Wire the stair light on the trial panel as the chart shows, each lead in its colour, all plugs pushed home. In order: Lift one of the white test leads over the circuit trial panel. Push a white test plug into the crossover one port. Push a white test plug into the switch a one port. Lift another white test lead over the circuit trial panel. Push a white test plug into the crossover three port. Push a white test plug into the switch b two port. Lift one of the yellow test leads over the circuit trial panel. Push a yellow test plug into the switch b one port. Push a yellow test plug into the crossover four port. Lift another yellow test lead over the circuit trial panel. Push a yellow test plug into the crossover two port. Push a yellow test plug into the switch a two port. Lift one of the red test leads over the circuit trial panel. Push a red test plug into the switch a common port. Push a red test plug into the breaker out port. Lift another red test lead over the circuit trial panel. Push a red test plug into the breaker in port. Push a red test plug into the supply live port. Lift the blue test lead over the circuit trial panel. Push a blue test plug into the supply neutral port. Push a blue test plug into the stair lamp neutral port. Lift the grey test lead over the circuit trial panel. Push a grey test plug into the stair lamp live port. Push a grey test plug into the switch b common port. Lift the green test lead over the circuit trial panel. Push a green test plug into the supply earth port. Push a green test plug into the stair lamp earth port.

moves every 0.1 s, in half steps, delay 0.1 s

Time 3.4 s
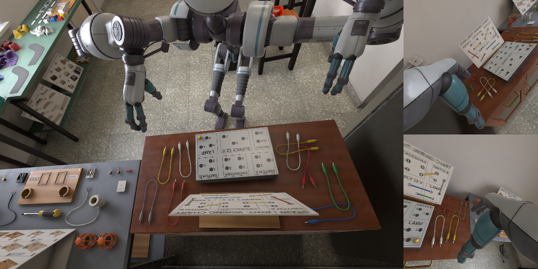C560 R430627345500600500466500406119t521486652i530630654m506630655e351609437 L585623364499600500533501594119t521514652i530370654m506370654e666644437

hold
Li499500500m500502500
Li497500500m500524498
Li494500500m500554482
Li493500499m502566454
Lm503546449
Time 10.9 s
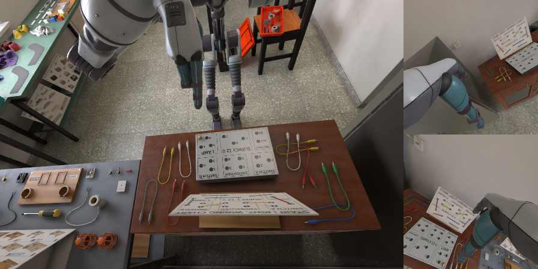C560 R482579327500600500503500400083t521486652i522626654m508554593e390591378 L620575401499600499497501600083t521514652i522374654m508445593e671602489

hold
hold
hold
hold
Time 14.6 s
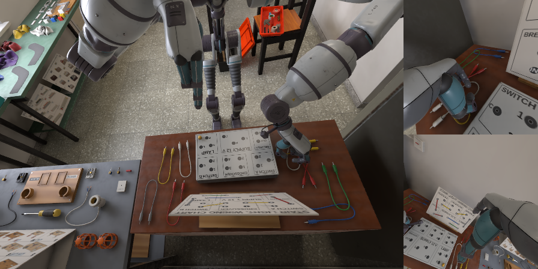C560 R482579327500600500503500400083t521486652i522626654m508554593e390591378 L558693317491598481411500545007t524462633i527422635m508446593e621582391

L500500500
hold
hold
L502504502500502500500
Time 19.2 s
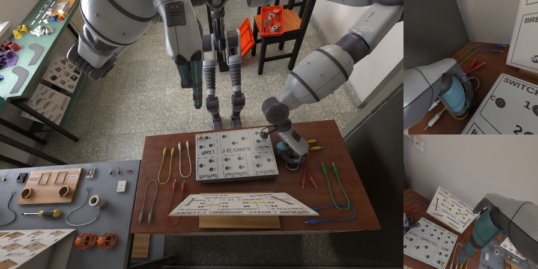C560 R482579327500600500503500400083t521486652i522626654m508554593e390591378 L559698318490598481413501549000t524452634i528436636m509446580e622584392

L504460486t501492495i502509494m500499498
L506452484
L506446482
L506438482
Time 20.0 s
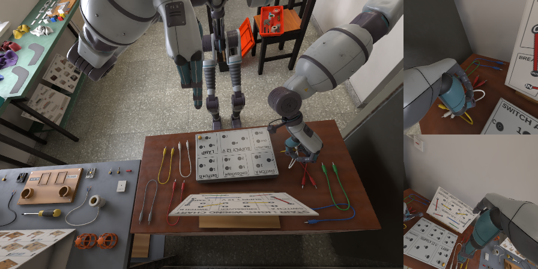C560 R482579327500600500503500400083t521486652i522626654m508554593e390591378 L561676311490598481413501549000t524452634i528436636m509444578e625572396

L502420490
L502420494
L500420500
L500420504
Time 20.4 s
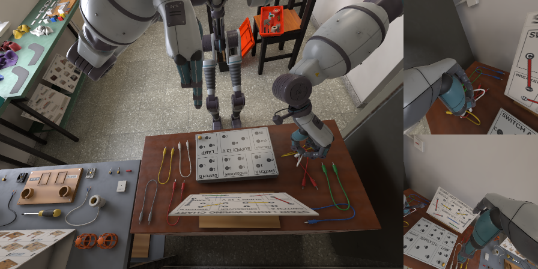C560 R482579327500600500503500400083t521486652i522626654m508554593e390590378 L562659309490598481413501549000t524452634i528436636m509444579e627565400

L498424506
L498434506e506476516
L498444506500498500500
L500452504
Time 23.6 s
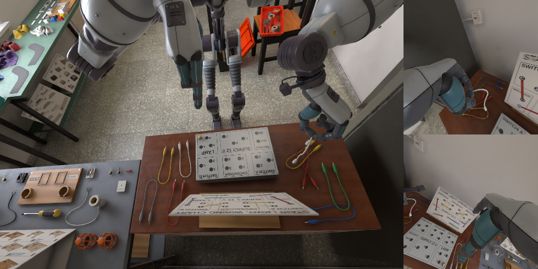C560 R482579327500600500503500400083t521486652i522626654m508554593e390591378 L561633312490598481413501549000t524452634i528436636m509444579e629553407

R502514502496492504500t500502501i499498501e484492510 L496498500500504500500
R506530504490486508500t500505501i500494500e466486519 L492496500500508500500
R506544506486478510500t500508501i500491500e455486527 L486494500498512498500
R506552508484474512500t500510501i500490500e451494529 L482494502498514496500
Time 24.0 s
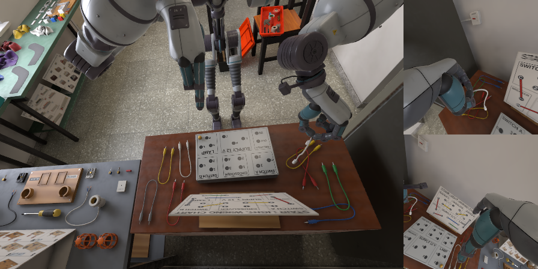C560 R482582327497600497508497400080t521488652i521622655m508554593e387589380 L560632312490598481414501551000t524452634i528436636m509444579e629553407

R506554508482470514500t500511501i500491500e459508525 L476490501498518496500
R508558510482470514500i500490500e468528519 L472492501498522496500
R510554508482470514500t500505499i500490497e472532517 L470486499498526496500
R508554508482470514500t500507499i501489491e472530519 L466488499498530496500
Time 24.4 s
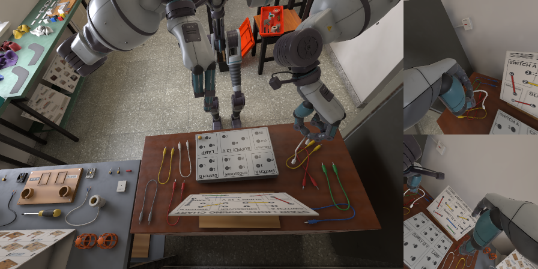C560 R483593328489598483528486405060t522501654i522609655m508554593e379590384 L556631312490598481421504562000t524452634i528436636m509444579e628552407

R506552506482470514500t500509500i502490486e468536521 L460486499498534494500
R506554508482470512500t500509497i503491484e476550519 L456484501496538494500
R506552508482470512500t501509492i501497492e478550520 L454484501496538494500
R506552508482470514500t502511484i501498495 L454484499496538494500t501490495
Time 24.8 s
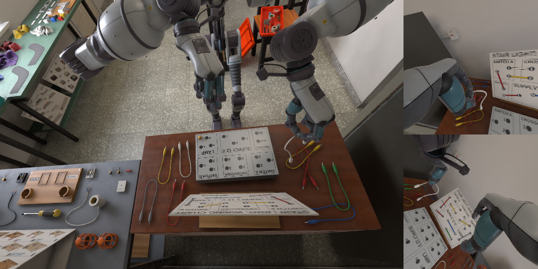C560 R485603329485593467549478416043t522511653i524594640m508554593e374598388 L548628312491598482438509578000t524452634i528436636m509444579e628550408

R506550506482472514500t502510483 L456484499498540494500t501489494i502511493
R506550508482472514500t500504491i500499499 L456484501498540494500t501487493i502512492e506502504
R504552508482470514500t500502496 L458484501496540494500t502485492i503514490
R504552508484470514500t499501503i500497500m500500499 L458486501496538496500t502484491i503515489
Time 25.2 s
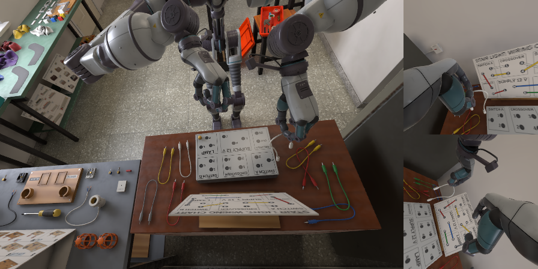C560 R486613330484586452568474431029t524523635i525592635m508554593e368606393 L538624312491598483463513592000t524452634i528436636m509444579e628549408

R504550506484470514500t500500499i500499500m501500500 L456482499496538496500t502483490i503517488
R504552506482470514500t500500499m501500500 L456484499498538494500
R504552506482470514500t501501497i500502500m500500501e469520533 L456484499498540494500
R504552506482470514500i500501500m499500500 L456484499496540494500
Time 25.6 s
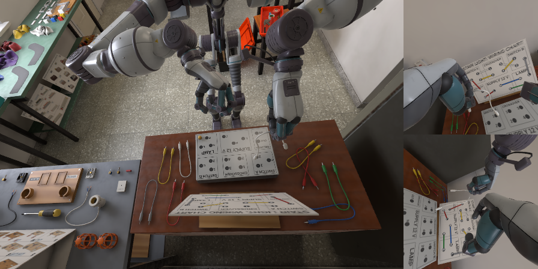C560 R487624331487577438583475451028t523524635i525590635m509554593e363612399 L529621312491598483490516598000t525452634i528436636m509444579e628549409

R504552506482470514500 L456486501496538496500
R504554506482470514500 L456490501498538496500e494504492
R502554506482470514500 L460494499498534496500e492506490
R502554506482470514500 L464496497498530496500e490502490
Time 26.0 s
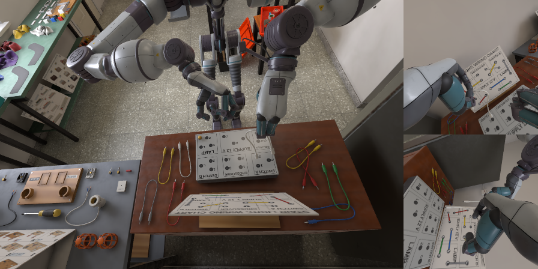C560 R488634332494567426594479473028t524525634i525591635m508554593e357616405 L520618312491598483519518597000t525452634i528436636m509444579e626548408

R502558506484470514500 L468498499498526496500t502484491i503515489e490500492
R504556504482470514500 L472494499498524496500t502486492i503514490m500500499e492502492
R502560504482472514500 L478498500498520498500t501487493i502512492e494502494
R504562504484472514500 L482500500498516498500t501492496i502508495e494500494
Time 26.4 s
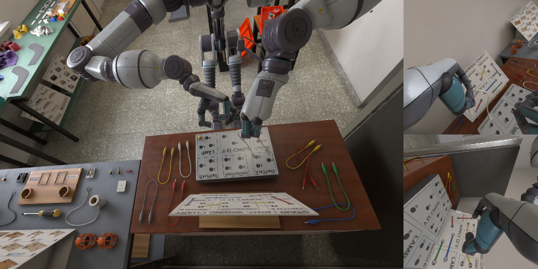C560 R489645333504557418599487496028t524525634i525591635m508554593e353619411 L513618312492598484538518591000t524452634i528436636m509444579e624548405

R504558500490480510500 L488504502500512498500
R502546492494488506500 L490504500500508500500i501509494
R502530494498494502500
Lm500500501
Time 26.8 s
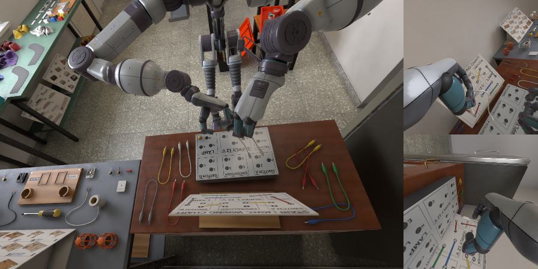C560 R490656332512550414599495511028t524525634i525591635m508554593e352621413 L510618312492598484547518587000t525452634i529436636m509444578e623548404

hold
hold
hold
hold
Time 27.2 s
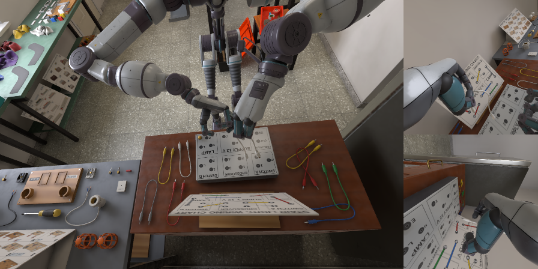C560 R491658332513549414599495512028t524525634i525591635m508554593e352621413 L510618312492598484547518586000t524452634i528436636m509444579e623548404

hold
hold
hold
hold
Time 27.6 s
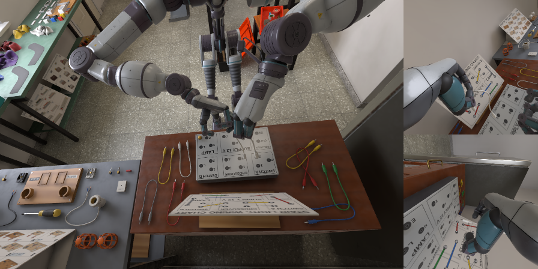C560 R491658332513549414599495512028t524525634i525591635m508554593e352621413 L510618312492598484547518586000t524452634i528436636m509444579e623548404

hold
hold
hold
hold
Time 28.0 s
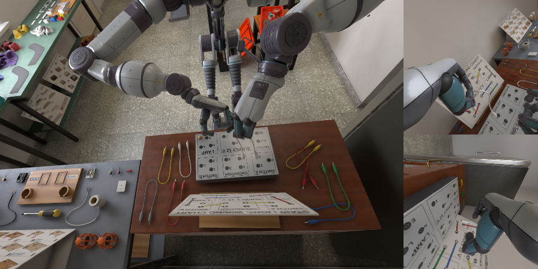C560 R491658332513549414599495512028t524525634i525591635m508554593e352621413 L510618312492598484547518586000t524452634i528436636m509444579e623548404

hold
hold
hold
hold
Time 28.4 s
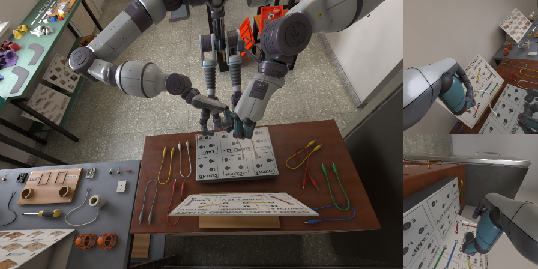C560 R491658332513549414599495512028t524525634i525591635m508554593e352621413 L510618312492598484547518586000t524452634i528436636m509444579e623548404

hold
hold
hold
hold
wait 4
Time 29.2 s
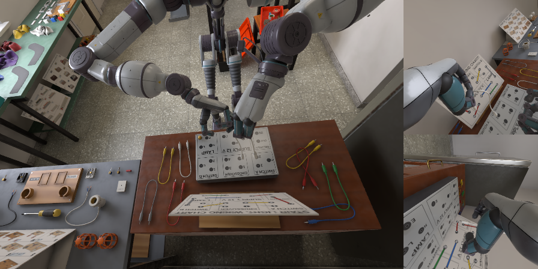C560 R491658332513549414599495512028t524525634i525591635m508554593e352621413 L510618312492598484547518586000t524452634i528436636m509444579e623548404

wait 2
R512506488t500503500i500497500
R527512475t500506499i501495500
R541520459i501495500
R549524451500502498500t500504500i501495500
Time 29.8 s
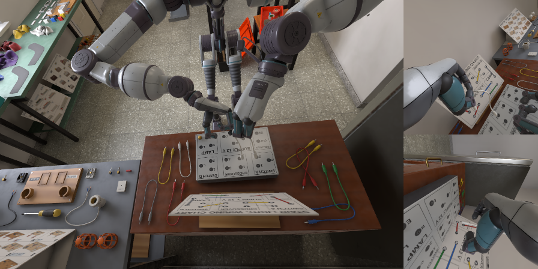C560 R494659329513549414599495512022t524529633i525588635m508554593e354623411 L510618312492598484547518586000t524452634i528436636m509444579e623548404

R553526449i500495500
R553524449i500495500
R549522447t500502500i500495500e551514455
R541518445t500503500i501495500e547508459
